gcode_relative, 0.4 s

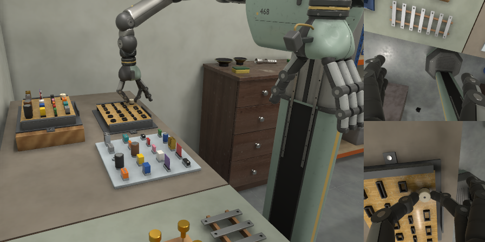R 361 -533 46, -3 2 -100, -99 16 3, 17, tips 0 -18 144, 23 78 145, 0 17 146, -23 78 145. L 399 312 273, 0 1 -100, 0 -100 -1, 126, tips 0 76 145, 23 -74 147, 0 -74 147, -23 -74 147. Base. Camera 860 598 433, -52 -77 -37, -84 55 3

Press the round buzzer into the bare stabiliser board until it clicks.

T1 G91 G1 X0.7 Y1.1 Z8.4 A0.0 B0.0 C0.0 S25.5
T1 M100 (thumb) 0.0 -5.4 0.2
T1 M100 (middle) 0.0 5.8 0.4
